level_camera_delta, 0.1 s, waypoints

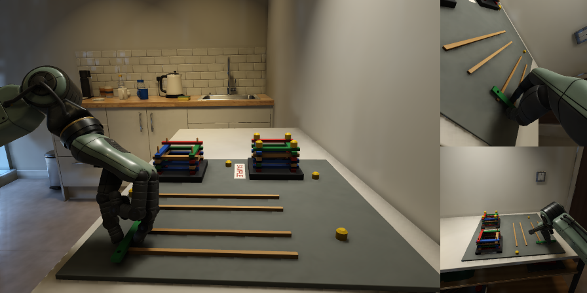R -155 251 394, -1 95 -33, 100 -1 -6, 5, tips 19 38 148, 21 73 150, 8 52 89, -13 49 79. Base. Camera 284, 0 26 96, 100 2 0

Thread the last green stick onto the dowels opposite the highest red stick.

R500504500500501500498t500503499i501496499m500500499r500500498 B500500500
